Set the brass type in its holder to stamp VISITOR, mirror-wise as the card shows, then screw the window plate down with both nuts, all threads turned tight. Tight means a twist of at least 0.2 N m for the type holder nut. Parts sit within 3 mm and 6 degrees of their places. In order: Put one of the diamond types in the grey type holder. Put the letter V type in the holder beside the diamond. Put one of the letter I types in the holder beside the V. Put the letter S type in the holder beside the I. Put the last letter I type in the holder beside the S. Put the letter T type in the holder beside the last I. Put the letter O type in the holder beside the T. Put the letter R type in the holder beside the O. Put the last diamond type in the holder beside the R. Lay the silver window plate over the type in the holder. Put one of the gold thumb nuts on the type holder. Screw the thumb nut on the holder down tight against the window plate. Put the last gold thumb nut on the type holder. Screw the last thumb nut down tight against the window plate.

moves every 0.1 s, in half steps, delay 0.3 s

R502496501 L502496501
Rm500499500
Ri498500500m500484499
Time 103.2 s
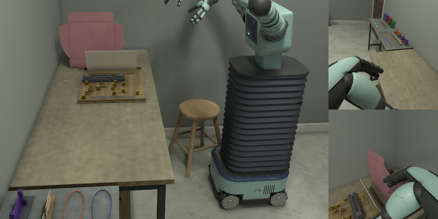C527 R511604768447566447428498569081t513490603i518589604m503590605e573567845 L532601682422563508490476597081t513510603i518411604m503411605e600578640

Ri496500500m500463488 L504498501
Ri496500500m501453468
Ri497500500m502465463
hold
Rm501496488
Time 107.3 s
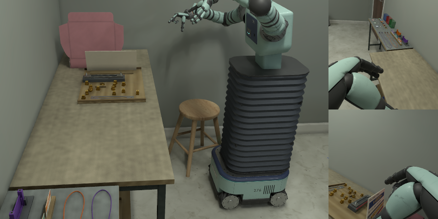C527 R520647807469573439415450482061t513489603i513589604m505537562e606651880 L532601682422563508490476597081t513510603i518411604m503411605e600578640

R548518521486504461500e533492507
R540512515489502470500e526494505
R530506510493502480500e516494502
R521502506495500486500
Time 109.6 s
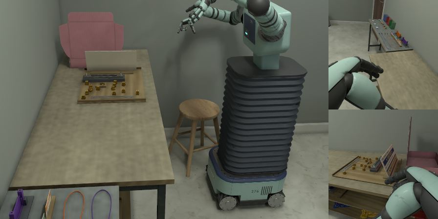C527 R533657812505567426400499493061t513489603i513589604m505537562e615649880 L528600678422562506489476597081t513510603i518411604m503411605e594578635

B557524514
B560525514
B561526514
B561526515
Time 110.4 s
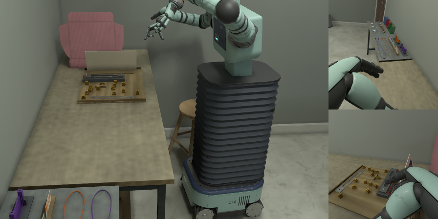C527 R482657775511567427401500485061t513489603i513589604m505537562e561649850 L488601640422563500481476595081t513510603i518411604m503411605e560578605

B542517510
B535515508
B527512506
B519508504
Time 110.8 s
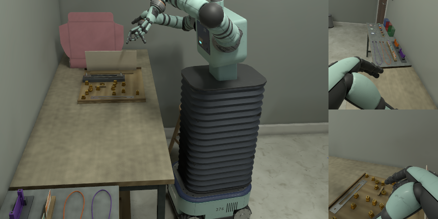C527 R459657754514567427402500481061t513489603i513589604m505537562e535649833 L470601620422563497477476594081t513510603i518411604m503411605e543578588

B510504503
R505496504
hold
hold
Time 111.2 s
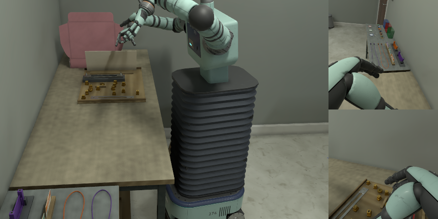C527 R447657744516567428402500479061t513489603i513589604m505537562e522649824 L461601610422563496475476594081t513510603i518411604m503411605e535578579

hold
hold
hold
hold
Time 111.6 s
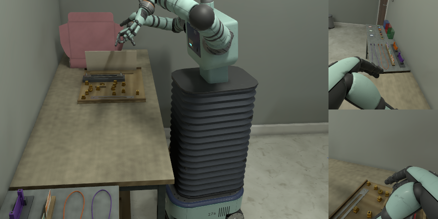C527 R447657744515567427402500479061t513489603i513589604m505537562e520649823 L462600610422562495475476594081t513510603i518411604m503411605e535578578

hold
hold
hold
E492504
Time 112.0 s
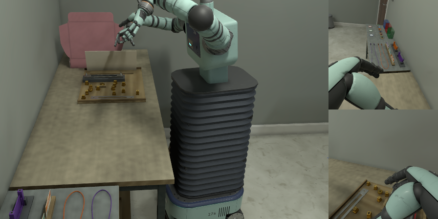C527 R447657743516567427402500479061t513489603i513589604m505537562e520649823 L461601609422563495475476594081t513510603i518411604m503411605e534578578

E471517
E439535
E406554
E380568
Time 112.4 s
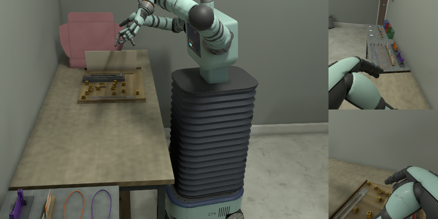C527 R447657744516567427402500479061t513489603i513589604m505537562e520649823 L461601610422563495475476594081t513510603i518411604m503411605e534578578

E366576
E367575
E383566
E411551
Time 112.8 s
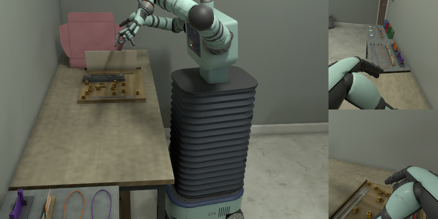C527 R447657744516567427402500479061t513489603i513589604m505537562e520649823 L461601610422563495475476594081t513510603i518411604m503411605e534578578

E446531
hold
hold
hold
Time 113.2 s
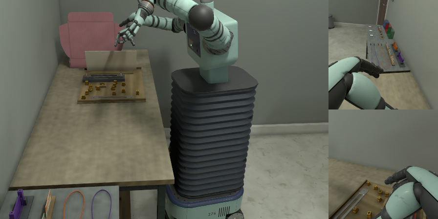C527 R447657744516567427402500479061t513489603i513589604m505537562e520649823 L461601610422563495475476594081t513510603i518411604m503411605e534578578

hold
hold
hold
R493514488500496500500t500503501i500498501
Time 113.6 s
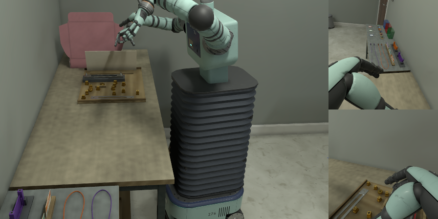C527 R447657744516567427402500479061t513489603i513589604m505537562e520649823 L461601610422563495475476594081t513510603i518411604m503411605e534578578

R481536474500494500500t500508501i500492501
R468560456500490500500t500511501i500489501
R457580446500486500500t500512500i500488500e443560453
R454588441501486502500t500511500i500492499e442568440
R453588440501486502500t500512500i500492499e446564435
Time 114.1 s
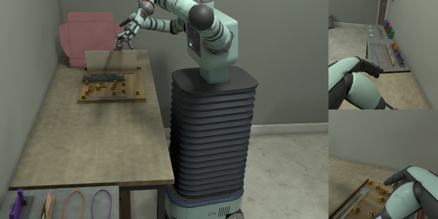C527 R444663740518567428403500475052t513495605i513583606m505537562e517651821 L461601610422563495475476594081t513510603i518411604m503411605e534578578

R457584442501486502500t500514500i500488500e450556430
R460578447501486502500t500512500i500487500e455548431
R470558460501490502500t500510500i500488500e465534444
R482538471501494502500t500508500i500495500
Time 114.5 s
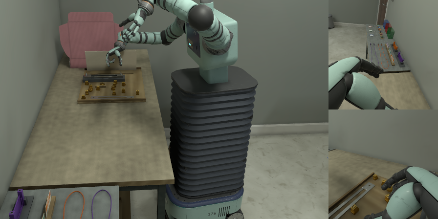C527 R433683727527566430407500464032t513509605i513571605m505537562e505664809 L461601610422563495475476594081t513510603i518411604m503411605e534578578

R490526487502498499500t500502500i500495500
Rt500503500
Rt501508498i501490498m500500499
Rt500502500i500499500m500501500
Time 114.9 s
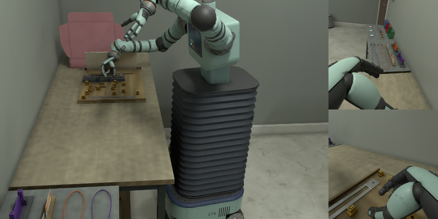C527 R429693718531567433410499457014t513521605i513558605m505537562e497672797 L463600609422562496475476594081t513510603i518411604m503411605e534578578

R494506506t500508498i500493498m500500499
R495498503t499498501i499503501m500500501
R495488503
R496472505
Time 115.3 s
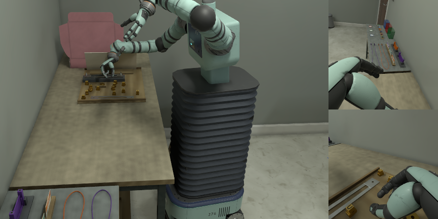C527 R428694718531567433410499457006t514526604i514552605m505537562e497672797 L463601609422562496475476594081t513510603i518411604m503411605e534578579

R498458504t500498500
R501448502i500501500
R506448499
R506458499
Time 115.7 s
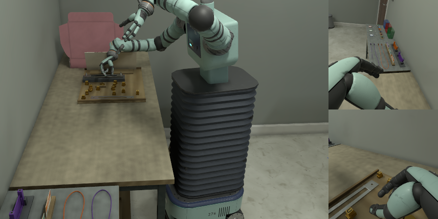C527 R427690719531567433409500458009t513524605i513555605m505537563e496671798 L461601610422563495475476594081t513510603i518411604m503411605e534578578

R503472501
R500486500
hold
hold
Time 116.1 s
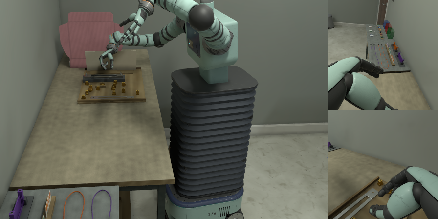C527 R427681719531567433409500458010t513524604i513555605m505537563e493666801 L462600610422563495475476594081t513510603i518411604m503411605e535578578

hold
R508504497511500507500
R511516495527500514500
R517530489546500521500e485488498
